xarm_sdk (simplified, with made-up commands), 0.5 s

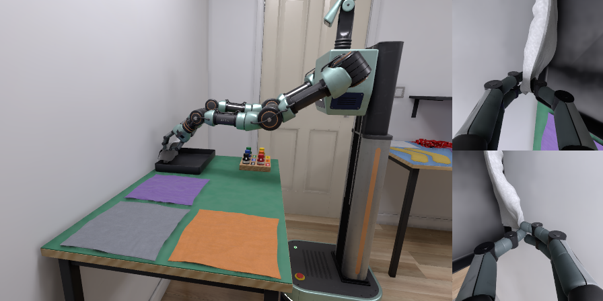R 824 -92 136, 72 14 -68, 68 0 73, 0, tips 0 -11 143, 12 -4 144, -12 1 143. L 821 104 105, 73 -14 -67, -67 0 -74, 0, tips 0 7 146, 12 -4 146, -12 -5 147. Base. Camera 340 1196 386, 17 -96 -24, -98 -18 2
right.set_servo_cartesian([823.9, -92.1, 136.5, 132.9, -5.4, 95.9])
right.set_gripper_position(0)
right.move_thumb(0.0, -11.4, 142.8)
right.move_index(11.5, -3.9, 144.4)
right.move_middle(-11.5, 0.6, 143.1)
left.set_servo_cartesian([820.8, 104.0, 105.3, -132.0, -5.6, -95.8])
left.set_gripper_position(0)
left.move_thumb(0.0, 7.1, 145.9)
left.move_index(11.5, -3.6, 146.5)
left.move_middle(-11.5, -4.8, 146.7)
base.move(0.0, 0.0, 0.0)

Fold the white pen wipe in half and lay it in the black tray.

right.set_servo_cartesian([808.2, -92.0, 125.7, 137.7, -6.2, 95.5])
right.move_thumb(0.0, 5.4, 134.4)
right.move_index(11.5, -18.2, 136.3)
right.move_middle(-11.5, -10.2, 137.1)
left.set_servo_cartesian([810.2, 106.0, 88.2, -134.8, -5.3, -95.5])
left.move_thumb(0.0, -18.7, 130.5)
left.move_index(11.5, 16.0, 135.9)
left.move_middle(-11.5, 15.4, 136.1)
